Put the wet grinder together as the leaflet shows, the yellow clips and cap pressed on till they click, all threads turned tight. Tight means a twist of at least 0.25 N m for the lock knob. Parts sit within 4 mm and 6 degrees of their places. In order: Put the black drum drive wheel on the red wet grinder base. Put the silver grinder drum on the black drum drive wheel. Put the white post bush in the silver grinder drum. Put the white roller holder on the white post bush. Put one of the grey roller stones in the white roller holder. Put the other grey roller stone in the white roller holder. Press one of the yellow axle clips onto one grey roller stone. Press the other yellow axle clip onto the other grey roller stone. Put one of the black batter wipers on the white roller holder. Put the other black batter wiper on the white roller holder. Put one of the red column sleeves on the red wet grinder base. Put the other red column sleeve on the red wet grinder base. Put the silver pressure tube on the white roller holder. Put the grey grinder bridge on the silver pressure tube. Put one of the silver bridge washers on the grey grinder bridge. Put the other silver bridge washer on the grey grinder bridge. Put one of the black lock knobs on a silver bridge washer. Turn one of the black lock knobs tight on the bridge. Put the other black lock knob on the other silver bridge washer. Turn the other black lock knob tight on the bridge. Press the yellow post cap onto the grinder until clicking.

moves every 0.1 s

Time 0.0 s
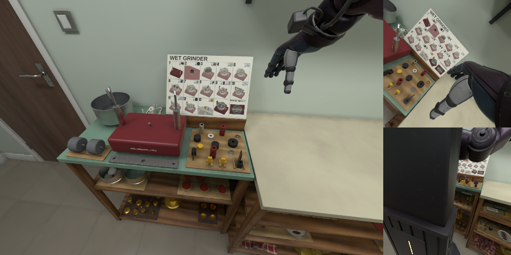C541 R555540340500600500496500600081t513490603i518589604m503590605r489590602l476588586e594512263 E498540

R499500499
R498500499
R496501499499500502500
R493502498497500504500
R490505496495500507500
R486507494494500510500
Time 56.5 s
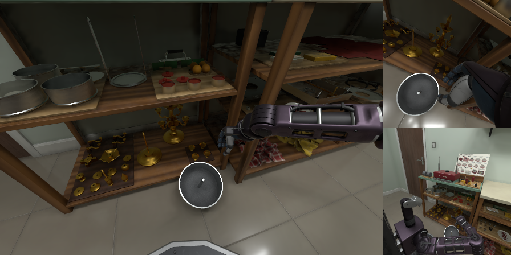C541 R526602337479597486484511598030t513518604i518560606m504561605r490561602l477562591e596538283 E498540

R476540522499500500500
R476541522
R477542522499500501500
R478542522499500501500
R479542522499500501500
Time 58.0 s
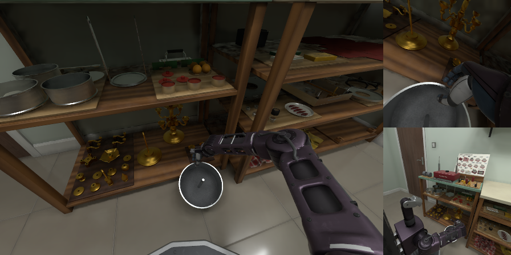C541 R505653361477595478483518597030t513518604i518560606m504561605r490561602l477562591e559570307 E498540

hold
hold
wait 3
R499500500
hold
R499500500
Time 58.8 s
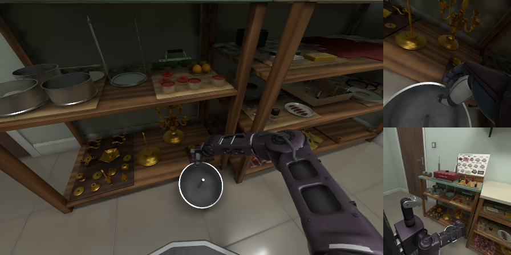C541 R504653361477595478483518597030t513518604i518560606m504561605r490561602l477562591e559571307 E498540

hold
hold
R499502501
R499506503
R499512504
R499516505
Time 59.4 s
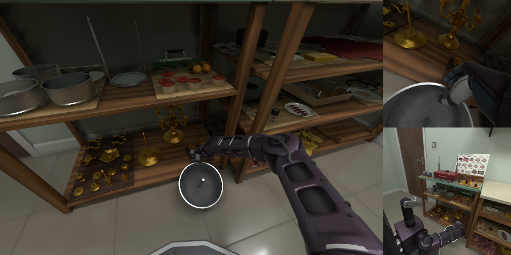C541 R504657362476595478483518597030t513518604i518560606m504561605r490561602l477562591e557574307 E498540

R498520506
R498522507501500499500
R497522507
R498519506
R499513505
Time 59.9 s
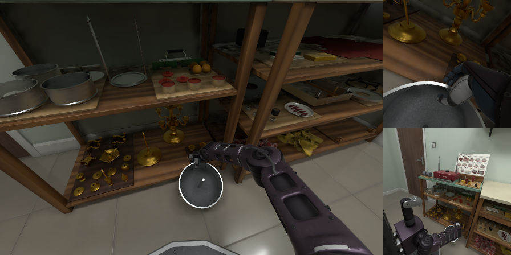C541 R503667365477595478483518597030t513518604i518560606m504561605r490561602l477562591e550584305 E498540

R499508503
R500504501
hold
hold
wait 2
Rt500504500i500494500m500495500r500495500l500494500
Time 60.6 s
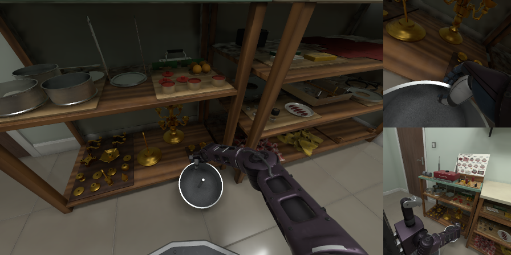C541 R503669366477595478483518597030t513518604i518560606m504561605r490561602l477562591e548587305 E498540

hold
Ri500494500m500495500r500495500l500495500
Rt500503501i500494500m500495500r500495500l500495500
Rt500503501i500494500m500495500r500495500
Rt500504500i500494500m500495500r500495500l500495500
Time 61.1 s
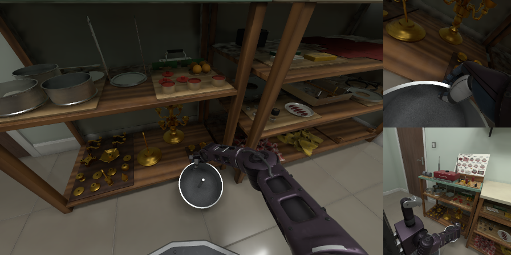C541 R503669366477595479483518597016t513523605i518550606m504554606r490554603l477553591e548587305 E498540

Rt500506500i500493500m500500499r500501500l500496500
Rt500508498i500495498m500497498r500498499l500494500
Rt502520493i499488495m500493497r500495498
Rt504531484i498481490m500489496r500494498
Rt504529484i498480489m500487495r501493498
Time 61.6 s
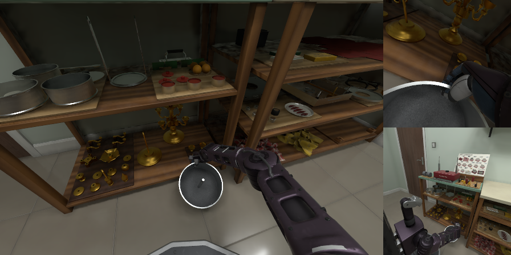C541 R503669366477595480483517597003t513534602i519546605m503552605r489552602l477547591e548587305 E498540

Rt504525486m501487494
R500500499t504524487
Ri498482491r501494498
Ri498483491
hold
hold
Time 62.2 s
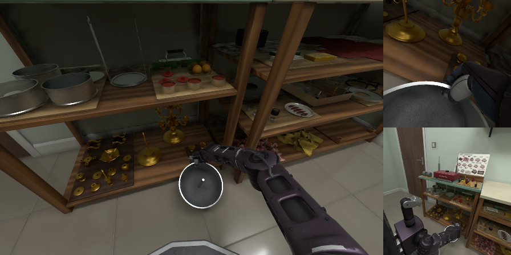C541 R503669366477595480483516597003t512533602i517546604m505551604r490551602l477547591e548587305 E498540

R501497498499500500500
R501495496501500500500e507489504
R503491494503501500500e512483505
R503487491504501501500
R503483488506500503500
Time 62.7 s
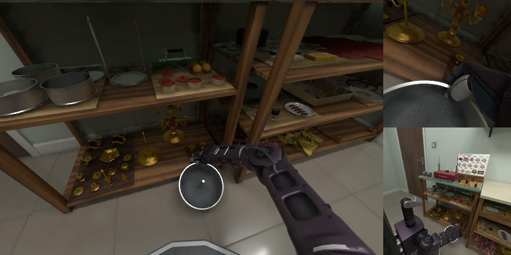C541 R504667364476596486483510598002t512533602i516546604m505550604r490550602l477547591e552582306 E498540

R503481485508500504500
R504478481510500504500
R505476479512500504500
R506476477513499505500
R507476476514499505500
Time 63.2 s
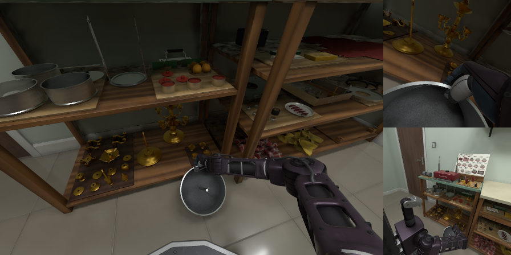C541 R506658356469595506483488598002t512533602i516545604m505550604r490550602l477547591e573587297 E498540

R507477475514499505500
R508473474514500505500t507525487m499490496r500494498
R508475474514500505500e525512472
R508479474513500504500e521511473
R508484474512500503500t507527486i500486493m500492496e517510475
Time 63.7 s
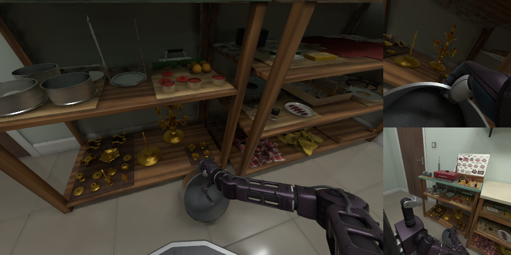C541 R510648344461586532486460590002t511531603i516543603m503548604r490548601l477547591e587597280 E498540

R508485478510500503500e513508478
R506488482508499503500t508529485i500489495m501494497e509505483
R505491485506499502500e507503487
R504493488504500501500e504502491
R503494492503500500500t507529484i498491495e503500495
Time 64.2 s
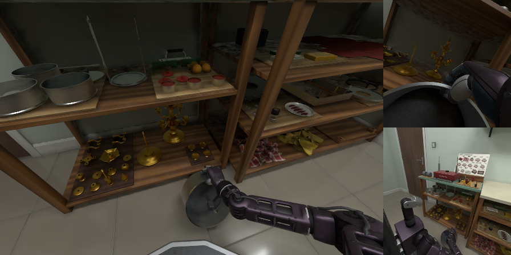C541 R512645336456578545488445583001t512530603i519541603m504547603r490547601l477547591e592601270 E498540

R502494495501500500500e501499499
R501495498t507530484m500496498e500498501
Rt505531483i499488494r500499500e500498502
hold
hold
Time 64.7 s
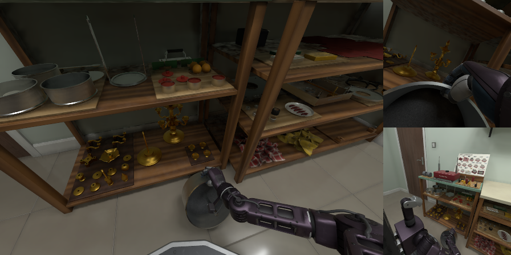C541 R513645335456577546488444582000t511530603i519541603m504546603r490547601l477547591e592601269 E498540

R501493498500500500500r500498499
R501491498501500500500i497490494
R501488498503500500500
R501487499504500501500
R501486499505500501500i497491495
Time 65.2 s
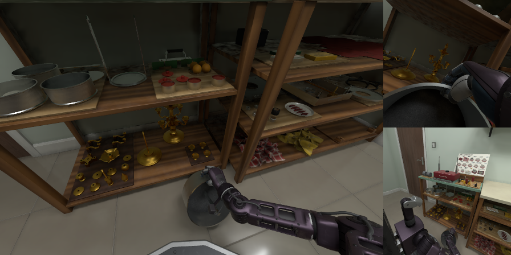C541 R513643335455575549489441580000t510530603i520540602m504546603r490547601l477547591e593602268 E498540

R501484498506500502500
R501482498506500502500e502498499
R501483498506500502500i500489494r500499500e501498499
R501485499506500501500m500498499e501498500
R501487499505500501500t509531482
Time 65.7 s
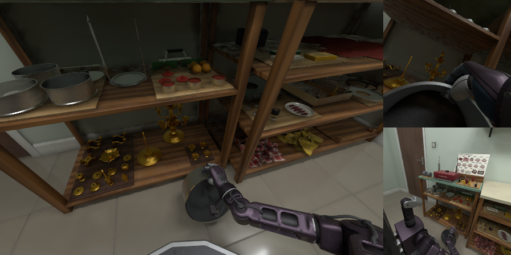C541 R513636335452566558492431572000t509530603i518540602m504545602r490547601l477547591e594602267 E498540

R501489499503500500500i498491495r500498500
R501490499502500500500
Ri497492496
Ri497492495r501497499
Ri497491495m500498499
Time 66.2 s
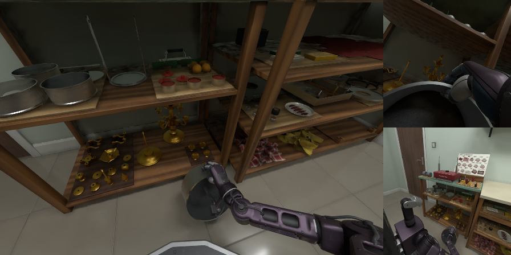C541 R513634335452563560492428569000t510530603i518540602m504544602r490546601l477547591e594602266 E498540

hold
hold
B499503500
B496510500
Rt507532482 B493521500
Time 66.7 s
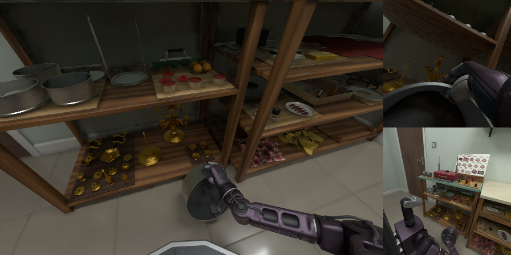C541 R512634335452563560492428569000t510529603i520539602m504544602r490546601l477547591e593602266 E498540

Ri497493496 B489532500
B486542500
B482550500
B480556500
Ri498492495 B479560499
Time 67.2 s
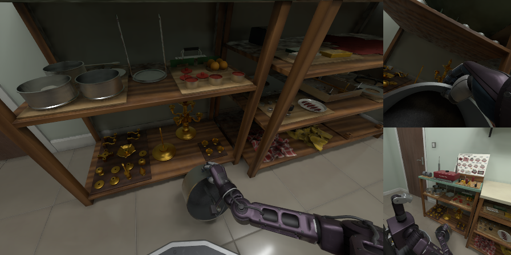C541 R512634335452563560492428569000t509529603i519539602m504544602r490546601l477547591e594602266 E498540

B479562499
B478563500
Ri500491495 B479560500
B481556500
B483550500
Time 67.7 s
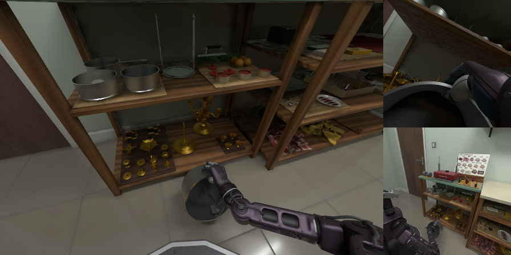C541 R513634335452563560492428569000t508529603i517539602m504543602r490545601l477547591e591602265 E498540

B485542500
B488533499
B492522499
B497511500
hold
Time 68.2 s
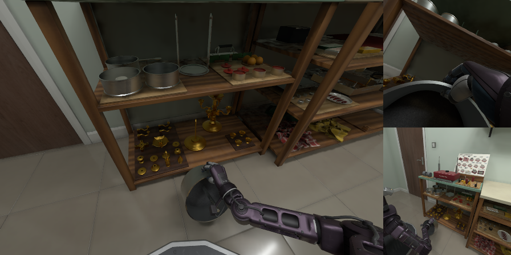C541 R513634335452563561492428569000t509529603i519539602m504543602r490545601l477547591e594602266 E498540

hold
hold
hold
hold
R501494499
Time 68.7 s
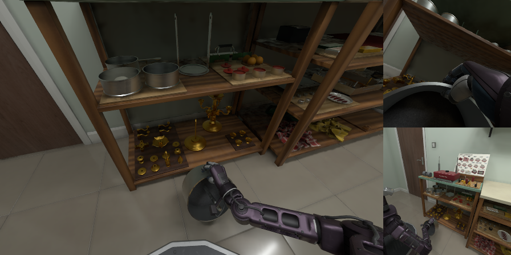C541 R513634335452563560492428569000t509529603i519538602m504543602r490545601l477547591e594602266 E498540

R501492499e502495499
R501488499e502491499
R500484498e501486500
R500481498e502483500
R500478499e502480500
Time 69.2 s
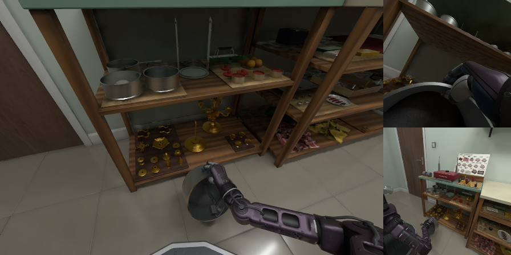C541 R513634335452563561492428569000t509529603i519538601m504543602r490545601l477547591e594602266 E498540

R501475499e502477500
R501471499e502474501
R501469498e503473501
R501469498e503474501
R501472499e502475500
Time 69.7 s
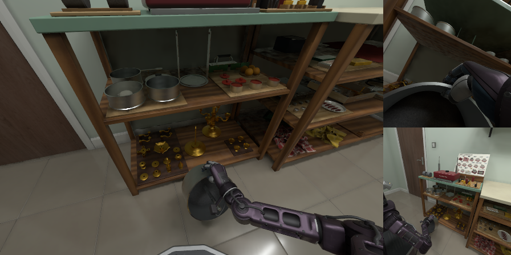C541 R513632335452563560492428569000t509529603i519538601m504543602r490545601l477547591e595601266 E498540

R500472499e502475500
R500474499e501475500
R500472499e502474501
R501472498e502474500
R501471498e502474500
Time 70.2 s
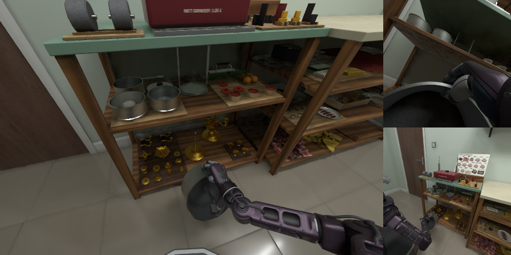C541 R512632335452563560492428569000t509529603i519538602m504543602r490545601l477547591e594601266 E498540

R501474498e502475500
R500474499e502476501
R500474499e502476501
R500473499e502476500
R501474498e502476499
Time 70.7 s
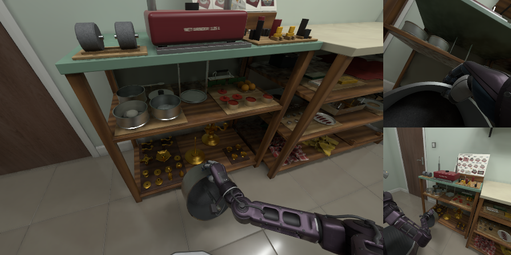C541 R512632335452563560492428569000t509529603i519538602m504543602r490545601l477547591e594601266 E498540

R501475498e502476500
R501475498e502476500
R501474499e502476500
R500474499e502476500
R500474498e502476500
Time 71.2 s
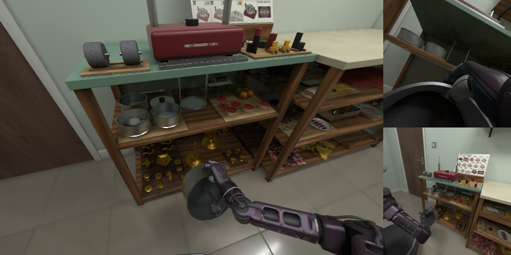C541 R513632335452563560492428569000t509529603i519538602m504543602r490545601l477547591e594601266 E498540

R500474498e502476500
R501474498e502475500
R501472498e502474501
R501472498e502475501
R500474499e502477500
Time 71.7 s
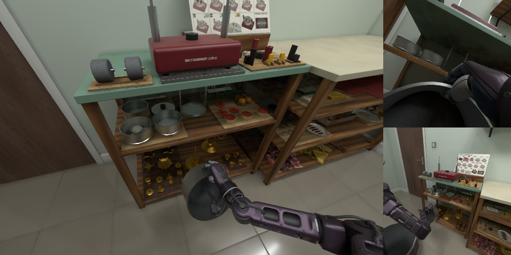C541 R513632335452563561492428569000t509529603i519538602m504543602r490545601l477547591e594601266 E498540

R500475499e501477500
R500474498e502476500
R500474498e502476500
R501473498e502475500
R501473498e502475500
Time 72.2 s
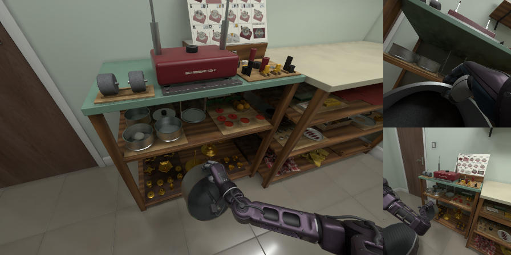C541 R513632335452563560492428569000t509529603i519538602m504543602r490545601l477547591e594602266 E498540

R501473498e502475501
R500475498e502476501
R500475498e502476500
R500473498e502475500
R500473498e502475500
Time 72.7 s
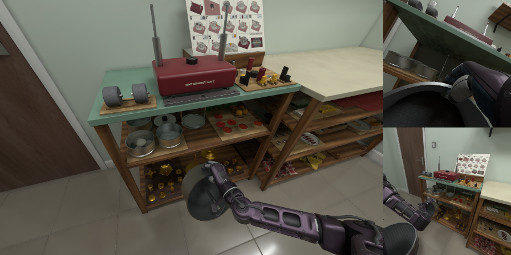C541 R513632335452563560492428569000t509529603i519538602m504543602r490545601l477547591e594601266 E498540

R500473498e502475500
R500473498e502475500
R501473498e502475500
R501474498e502476500
R501476498e501476500
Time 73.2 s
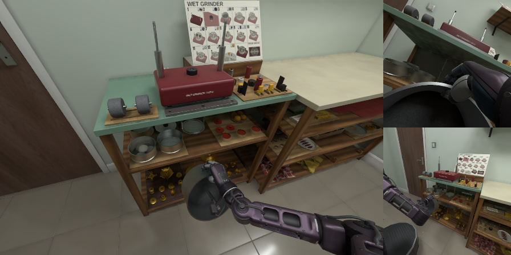C541 R513632335452563560492428569000t509529603i519538602m504543602r490545601l477547591e594601266 E498540

R500479498e500477500
R500483498e500482500
R500486498e499489501
R500490498e500494501
Re500497501
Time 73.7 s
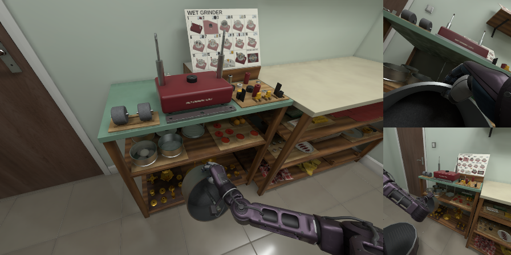C541 R512634335452563561492428569000t509529603i519538602m504543602r490545601l477547591e594602266 E498540

hold
hold
R501494498
R501490498e503492501
R501485498e502487501
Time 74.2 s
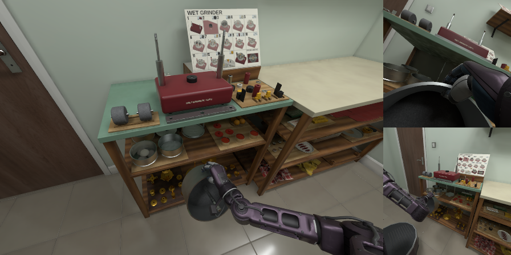C541 R513634335452563560492428569000t509529603i519538602m504543602r490545601l477547591e594602266 E498540

R500480498e502481500
R500475498e502477500
R500471498e503475500
R500467498e504473501
R500470498e503474501
